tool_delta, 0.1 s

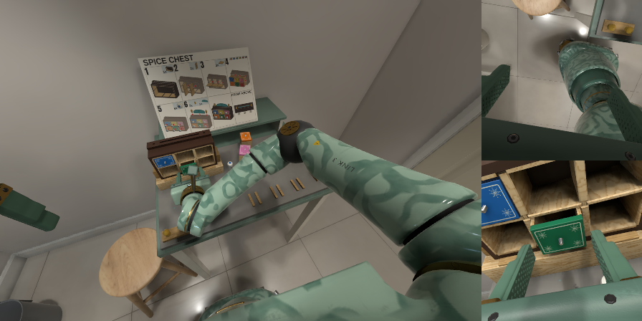R -175 447 340, -33 34 88, 94 0 35, 64. L -327 221 69, 0 100 0, 96 0 27, 110. Base. Head -16 48. Camera 1346, 0 74 67, 100 0 0

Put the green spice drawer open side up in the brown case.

R500500500500500500462 L500500500 B500500500 E501500
